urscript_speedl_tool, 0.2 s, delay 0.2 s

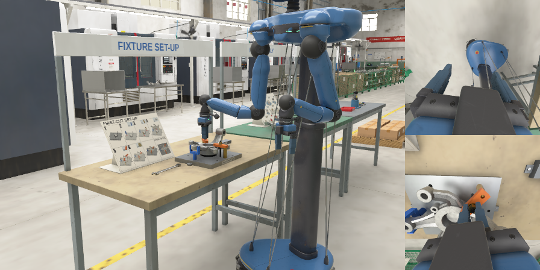R 13 462 2214, 0 100 0, 44 0 90, 16. L 391 419 1695, 0 100 0, -44 0 90, 94. Base. Camera 1432, 0 20 98, 100 1 0

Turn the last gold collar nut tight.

speedl(in_tool([0.000, 0.000, 0.000, -0.01, 0.00, 2.16]), a=5) # right
rq_move(255) # right
speedl(in_tool([0.000, 0.000, 0.000, 0.00, 0.00, 0.00]), a=5) # left
rq_move(0) # left
set_base([0.000, 0.000, 0.00])
